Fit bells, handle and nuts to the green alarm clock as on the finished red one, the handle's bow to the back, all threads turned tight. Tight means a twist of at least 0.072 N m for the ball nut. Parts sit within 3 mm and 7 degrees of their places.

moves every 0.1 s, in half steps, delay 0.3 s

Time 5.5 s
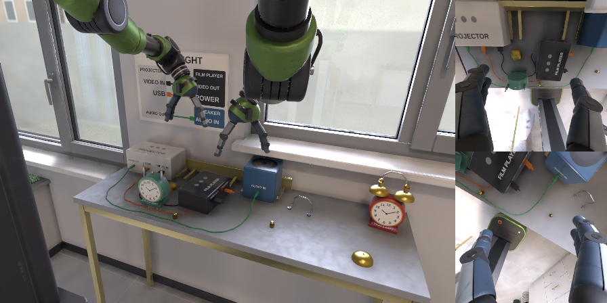C523 R513583452500600501596500529126t500425646i512574647m488574647e519515371 L466576501500600501589500455126t500575645i512426647m488426647e429493428

R501498497 L498496494
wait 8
R503498493t500501500i500499500m500499500 L499496491500502500500t500499500i500501500m500501500
R521494484504496500500t500509500i500491500m500491500 L498496489503510501500t500491500i500509500m500509500
R542490473511492495500t500512500i500488500m500488500 L494494487507522500500t500488500i500512500m500512500
R570488461522482491500t500511499i500489499m500489499 L491494482512538500500t500489500i500511500m500511500
R587486450534472486500t500510499i500490499m500490499 L486494478514550500500t500489500i500511500m500511500
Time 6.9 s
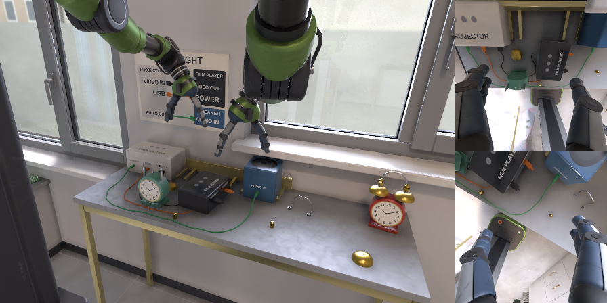C523 R513583452500600501596500529126t500425646i512573647m488573647e519515371 L466576501500600501589500455126t500575645i512426647m488426647e429492428

R595484445540464482500t500511500i500489500m500489500 L484494475517558501500t500489500i500511500m500511500
R597484444543460475500t500512500i500488500m500488500 L483494473518562503500t500489500i500511500m500511500
R594484446540458470500t500512500i500488500m500488500 L481494474520564506500t500490500i500510500m500510500
R594486446537458465500t500512500i500488500m500488500 L480496475521566508500i500505500m500505500
R595484448529458460500t500512500i500488500m500488500 L480496475523566509500t500499500
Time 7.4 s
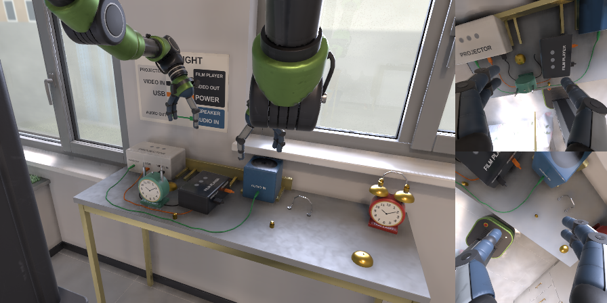C523 R527581445505598519590487542095t500443645i512555646m488555646e521525356 L464575498502600509573505432095t500557646i512445647m488445647e428499423

R596484446524458456500t500503500i500498500m500498500 L479496473521564511500t500494500i500505500m500505500
R600484444516456454500t500512498i500491499m500491499 L479496473522562512500t500484498i500513499m500513499
R604484444508456452500t500505500i500495500m500495500 L476496473523562514500t500496500i500503500m500503500
R609482443500458451500t500511498i500491499m500491499 L479500478522554512500t500505500i500497500m500497500
R604482447491462451500t500499501i500499501m500499501 L486500485514534510500
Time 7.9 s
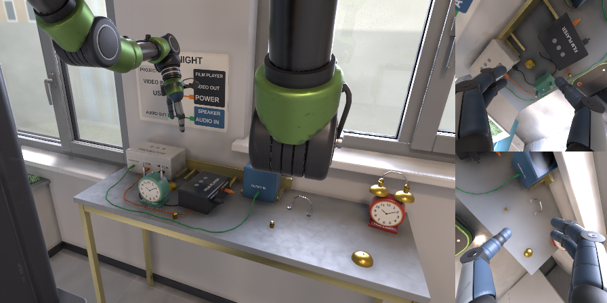C523 R548577434518586548566453559062t500460645i512539647m488539647e521533337 L460575494505597524533521408077t500547646i512454647m488454647e427510414

R574486460492474465500t500498501
hold
R510498494497496492500 L500498500500500500500
hold
R497498499
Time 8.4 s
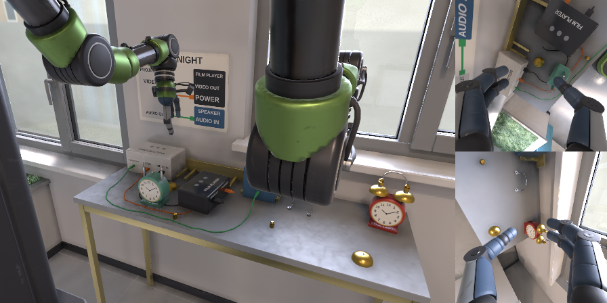C523 R570573423529578556527438573050t500466645i512534647m488534647e520535329 L456574490507594534499534406073t500546646i512456647m488456647e426517405

L498498497
hold
hold
R499496498
hold
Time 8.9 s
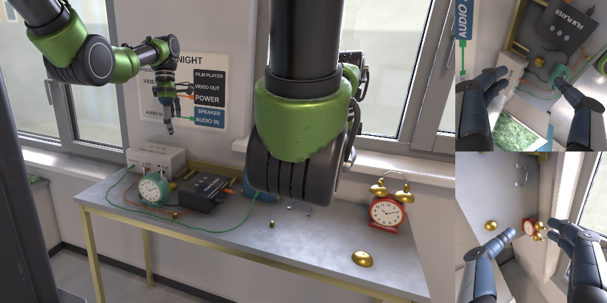C523 R571573422531578555523438575052t500465646i512534647m488534647e520535328 L456574491507594534499534406074t500546646i512455647m488455647e426517405

hold
hold
R517496489498498497500 L490498488511506498500
R538494478495494492500 L481496477521514499500
R564490467487486482500 L469498465533526503500
R578486458482482476500 L466494460540534508500
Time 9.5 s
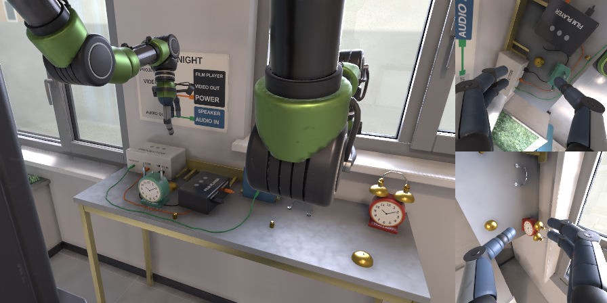C523 R571573423531578555523438575052t500465646i512534647m488534647e520535329 L456575490507594534499534406074t500546646i512455647m488455647e426517405

R578486458479480473500 L464496459542542514500
R571488462482482476500 L464494459542546518500
R553492471487488482500 L464496461542548526500
R538494481491492489500 L465496463540548529500
R523496488 L466498465536546534500
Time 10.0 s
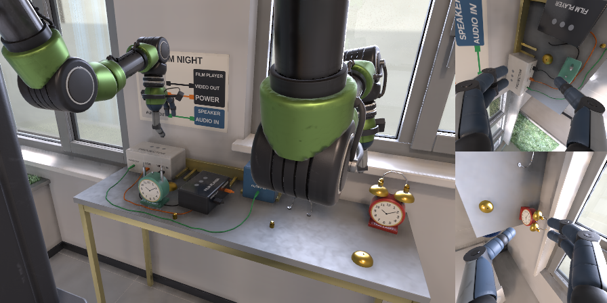C523 R584571416535578551509443582052t500465646i512534647m488534647e522535329 L450574485513585552481553418074t500547646i512455647m488455647e420528388

R515496490 L466496465533546538500
R507498493499500498500 L465496463531546542500
L465494463528544544500
R499498498 L465496463524542546500
L466496465521542548500
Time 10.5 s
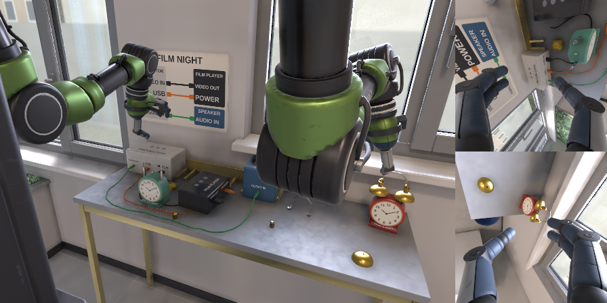C523 R592570412538579548499448586052t500465646i512534647m488534647e524534330 L443573478518571568443564449074t500547646i512455647m488455647e415535368

L466496465516542551500
L463494464511542552500
L462492462505540553500
L462494462502540553500
L465492463498536549500
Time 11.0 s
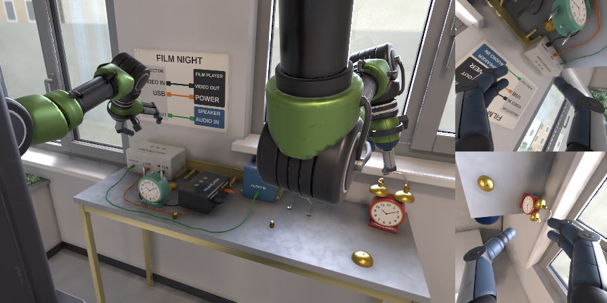C523 R593570412538579548498449586052t500465646i512534647m488534647e524534330 L436572470518565574412544483074t500547646i512455647m488455647e409537352

L468494468492530540500
L471494473489522531500
L477496479489514521500
L485496484491508513500
L491496489493504507500
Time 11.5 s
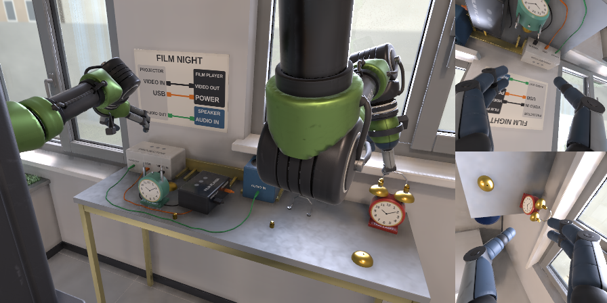C523 R593570412538579548498449586052t500465646i512534647m488534647e524534330 L428571463514571569401509511074t500547646i512455647m488455647e405537342

L493498493
L495498496498500501500
hold
hold
L499500498
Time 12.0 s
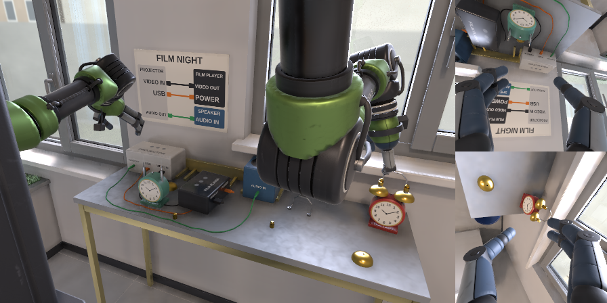C523 R593570412538579548498449586052t500465646i512534647m488534647e524534330 L425570460511577563402499518074t500547646i512455647m488455647e405537341

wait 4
L498498497
hold
hold
hold
B501501499
B506507493
B515517480
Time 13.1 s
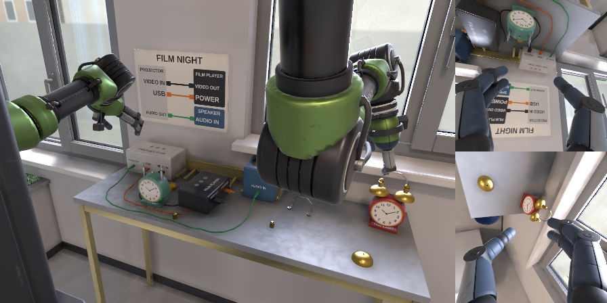C523 R593570412538579548498449586052t500465646i512534647m488534647e524534330 L425570459511576564402499518074t500547646i512455647m488455647e404537341

B525529467
B534538457
B538542452
B538541452
B533536458
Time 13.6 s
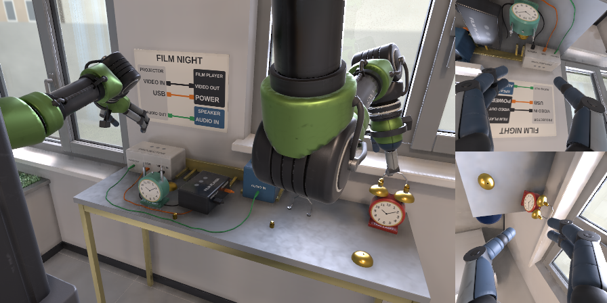C523 R595570410541579546503448585052t500465646i512534647m488534647e521534334 L429569466514576563403499523074t500547646i512455647m488455647e402537350

B524527469
B513515483
hold
hold
hold
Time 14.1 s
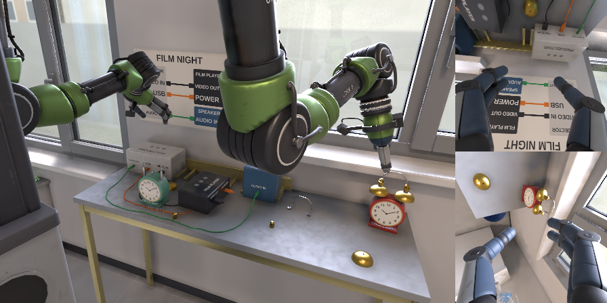C523 R596570415547579539515449585052t500465646i512534647m488534647e513534346 L441571495524577560407500537074t500547646i512455647m488455647e398537381

hold
hold
hold
hold
hold
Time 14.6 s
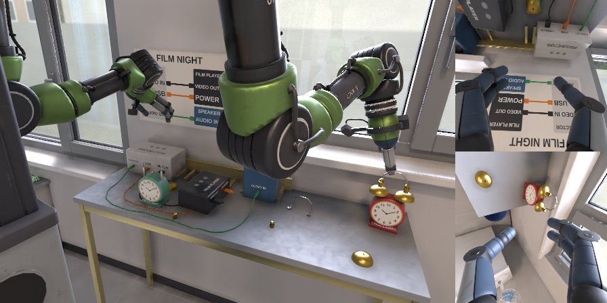C523 R597570411548579539517448584052t500465646i512534647m488534647e512534347 L442569493524576560407499538074t500547646i512455647m488455647e398536382

L499496493
hold
hold
hold
R499500501
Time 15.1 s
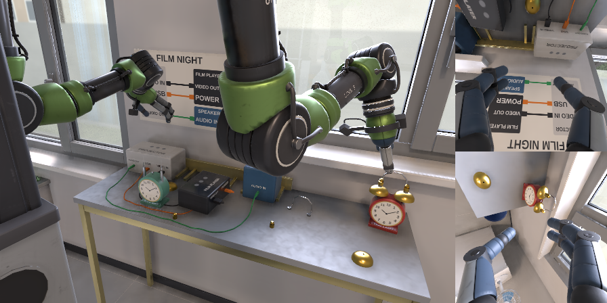C523 R597570413548579539516449584052t500465646i512534647m488534647e512534347 L442570495524576560407499538074t500547646i512455647m488455647e398537383

R497506500e500508500 L497508500e500508500
R497520497e500522500 L497520497e500522500
R499536496e500538500 L497538497e500538500
R499552496e500548500 L499552496e501548501
R499562499e500552500 L499562499e501552501
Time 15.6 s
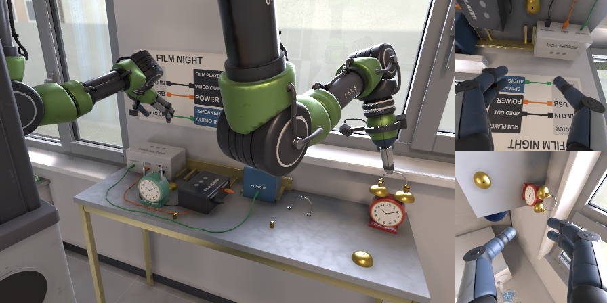C523 R597570413548579539516449584052t500465646i512534647m488534647e512534347 L442570495524576560407499538074t500547646i512455647m488455647e398537383

R499560499e500552500 L500558500e501552501
R499554501e501552501 L499554499e501552501
R499550499e501552501 L499552499e501552501
R499550499e501552501 L497552497e500552500
R499550499e501552501 L499550499e501552501
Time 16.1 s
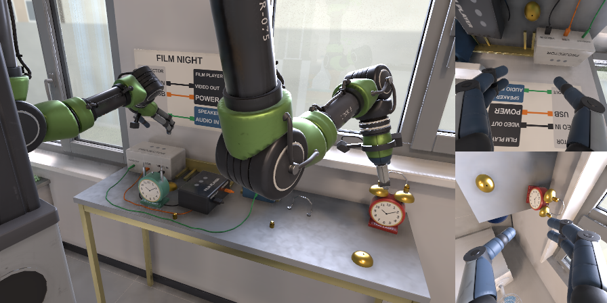C523 R597581413548579539517449584052t500465646i512534647m488534647e512544347 L442582494524577560407499538074t500547646i512455647m488455647e398546382

R499550499e501552501 L499550499e501552501
R499550499e501552501 L499550499e501552501
R499548499e501552501 L499550499e501552501
R499548499e501552501 L499548499e501552501
R499540499e503552503 L499540499e501552501
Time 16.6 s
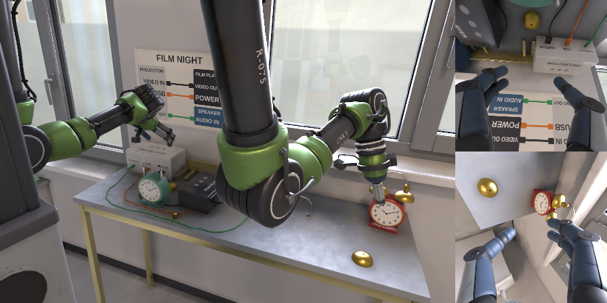C523 R597593413548579539516449584052t500465646i512534647m488534647e512555347 L442593494524576560407499538074t500547646i512455647m488455647e398557382

R499528499e503542503 L499528499e501544501
hold
hold
hold
hold
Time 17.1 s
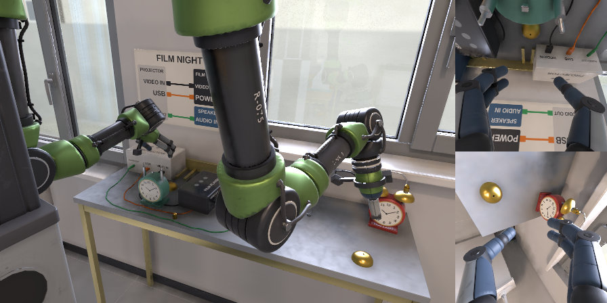C523 R597603413548579539516449584052t500465646i512534647m488534647e512566347 L442603494524576560407499538074t500547646i512455647m488455647e398568382

hold
L501512504493498507500
L506526511487496515500
L510536519477494525500
L512542521470492535500
L514540523464490541500
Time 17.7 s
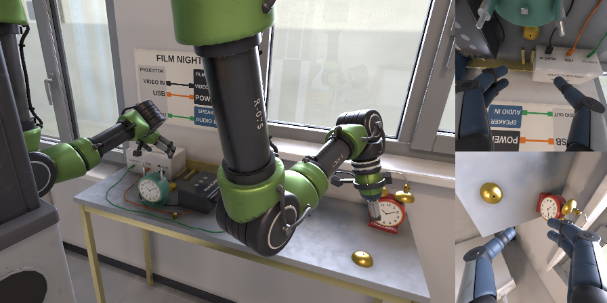C523 R597603413548579539516449584052t500465646i512534647m488534647e512567347 L442603494523577559407499538074t500547646i512455647m488455647e398570383

L514542523461490546500
L512540521460490548500
L512540521461490546500
L511536520466490539500
L510532519473492532500
